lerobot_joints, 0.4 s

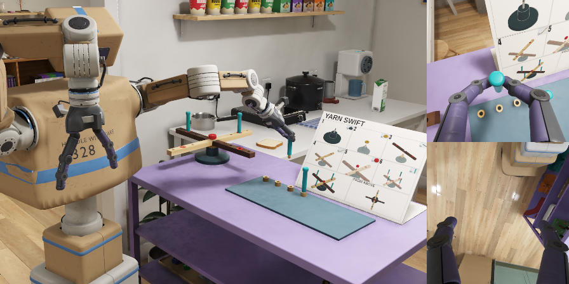R joints 158 21 -137 90 -81 59 48, 373 -289 326, 0 0 -100, 0 100 0, 126, tips 0 -74 146, 0 74 147. L joints 112 -15 99 109 43 -10 -35, 421 617 188, 34 62 -71, 88 -48 0, 9, tips 0 12 145, 0 -13 146. Torso joints 433. Base. Camera 1128 -962 705, -52 80 -30, 83 55 1
{"right_j1.pos": 158.4, "right_j2.pos": 20.7, "right_j3.pos": -137.2, "right_j4.pos": 90.3, "right_j5.pos": -80.5, "right_j6.pos": 58.6, "right_j7.pos": 47.9, "right_grip.pos": 100, "right_thumb_x.pos": 0.0, "right_thumb_y.pos": -74.4, "right_thumb_z.pos": 146.1, "right_index_x.pos": 0.0, "right_index_y.pos": 73.6, "right_index_z.pos": 146.7, "left_j1.pos": 111.8, "left_j2.pos": -14.9, "left_j3.pos": 99.4, "left_j4.pos": 109.2, "left_j5.pos": 43.0, "left_j6.pos": -9.7, "left_j7.pos": -35.4, "left_grip.pos": 7, "left_thumb_x.pos": 0.0, "left_thumb_y.pos": 12.2, "left_thumb_z.pos": 145.4, "left_index_x.pos": 0.0, "left_index_y.pos": -13.1, "left_index_z.pos": 146.1, "t1.pos": 432.6, "forward.pos": 0.0, "left.pos": 0.0, "turn_left.pos": 0.0}

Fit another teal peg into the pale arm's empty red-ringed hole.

{"right_j1.pos": 158.4, "right_j2.pos": 20.7, "right_j3.pos": -137.2, "right_j4.pos": 90.3, "right_j5.pos": -80.5, "right_j6.pos": 58.6, "right_j7.pos": 47.9, "right_grip.pos": 100, "right_thumb_x.pos": 0.0, "right_thumb_y.pos": -74.4, "right_thumb_z.pos": 146.1, "right_index_x.pos": 0.0, "right_index_y.pos": 73.6, "right_index_z.pos": 146.8, "left_j1.pos": 112.1, "left_j2.pos": -8.8, "left_j3.pos": 97.7, "left_j4.pos": 103.9, "left_j5.pos": 38.5, "left_j6.pos": 1.1, "left_j7.pos": -24.3, "left_grip.pos": 0, "left_thumb_x.pos": 0.0, "left_thumb_y.pos": -10.6, "left_thumb_z.pos": 133.2, "left_index_x.pos": 0.0, "left_index_y.pos": 20.6, "left_index_z.pos": 125.3, "t1.pos": 432.7, "forward.pos": -0.1, "left.pos": 0.0, "turn_left.pos": 0.0}
